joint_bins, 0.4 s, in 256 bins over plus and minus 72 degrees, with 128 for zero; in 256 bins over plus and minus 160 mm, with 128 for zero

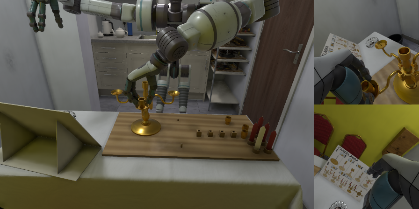R joints 32 97 13 114 89 -72 26, 604 -508 487, 0 0 -100, 100 0 0, 119, tips 21 -14 152, 30 130 154, 6 130 155. L joints 125 23 -113 82 133 -49 -52, 755 -65 237, -4 2 -100, 3 100 2, 30, tips 21 -33 153, 34 -83 154, 9 -84 154. Torso joints 460. Base. Camera 1419 96 565, -88 -14 -46, -16 99 1

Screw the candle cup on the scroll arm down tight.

128 129 128 128 128 128 128 255 128 128 128 128 128 128 128 128 128 154 119 94 146 115 168 196 64 128 128 128 128 128 128 128 128 128 127 128 128 128
